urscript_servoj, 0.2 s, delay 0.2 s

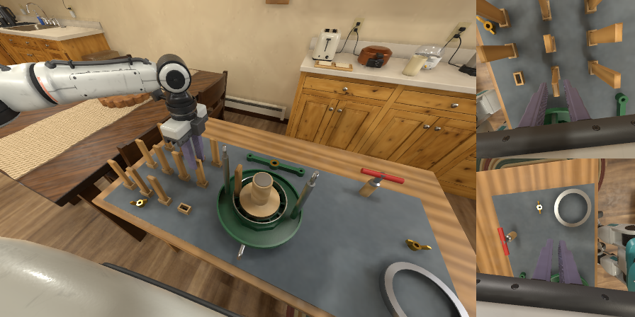R joints 148 62 -124 107 -61 101 -29, 380 -330 313, 0 0 -100, -93 36 0, 12. L joints 101 53 -99 105 96 -88 -45, 451 255 141, 0 0 -100, 99 -11 0, 32. Torso joints 370. Base. Head 17 46. Camera 147 24 521, 67 21 -72, 29 -96 0
servoj([2.5787, 1.0754, -2.1618, 1.8677, -1.0599, 1.7622, -0.5037]) # right
rq_move(232) # right
servoj([1.7599, 0.9272, -1.7333, 1.8395, 1.6767, -1.5300, -0.7770]) # left
rq_move(191) # left
set_torso([0.370])
set_base([0.000, 0.000, 0.0000])
set_head([0.2989, 0.8005])

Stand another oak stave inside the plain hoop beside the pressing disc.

servoj([1.7342, 0.9317, -1.7418, 1.8438, 1.6524, -1.5044, -0.7764]) # left
